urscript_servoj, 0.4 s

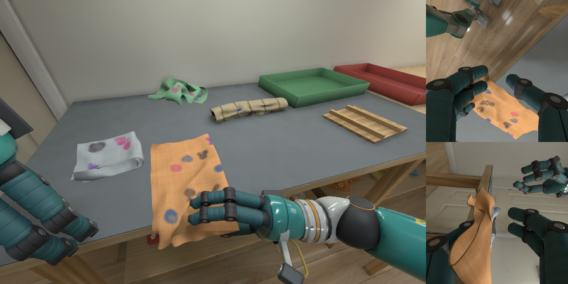R joints 5 32 -31 94 -48 45 61, 332 -40 19, 28 96 1, -13 2 99, 28, tips 0 -23 144, 12 22 145, -12 22 146. L joints 122 45 -139 122 -64 18 100, 326 105 83, -10 -26 -96, 80 55 -23, 24, tips 0 21 146, 12 -20 147, -12 -20 146. Torso joints 486. Base. Head -15 38. Camera 192 -22 275, 76 -21 -62, -26 -97 0
servoj([0.0786, 0.5574, -0.5473, 1.6466, -0.8340, 0.7825, 1.0616]) # right
rq_move(198) # right
set_thumb([0.000, -0.023, 0.144]) # right
set_index([0.012, 0.022, 0.145]) # right
set_middle([-0.012, 0.022, 0.146]) # right
servoj([2.1220, 0.7808, -2.4198, 2.1320, -1.1146, 0.3078, 1.7423]) # left
rq_move(207) # left
set_thumb([0.000, 0.021, 0.146]) # left
set_index([0.012, -0.020, 0.147]) # left
set_middle([-0.012, -0.020, 0.146]) # left
set_torso([0.486])
set_base([0.000, 0.000, 0.0000])
set_head([-0.2635, 0.6628])

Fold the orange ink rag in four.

servoj([0.0897, 0.5706, -0.5607, 1.6497, -0.8308, 0.7703, 1.1047]) # right
rq_move(211) # right
set_thumb([0.000, -0.017, 0.144]) # right
set_index([0.012, 0.017, 0.145]) # right
set_middle([-0.012, 0.017, 0.145]) # right
rq_move(206) # left
set_index([0.012, -0.021, 0.147]) # left
